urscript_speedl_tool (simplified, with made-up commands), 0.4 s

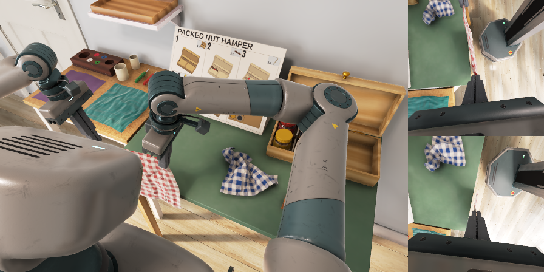R -140 582 427, -19 98 8, -40 0 -92, 2. L -355 579 516, 20 98 -9, -40 0 -92, 2. Base. Camera 1569, -4 75 66, 100 5 0

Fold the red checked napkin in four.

right: speedl(in_tool([0.006, -0.181, 0.032, 0.00, 0.00, 0.00]), a=5)
right: rq_move(255)
left: speedl(in_tool([-0.008, -0.182, 0.033, 0.00, 0.00, 0.00]), a=5)
left: rq_move(255)
set_base([0.000, 0.000, 0.000])
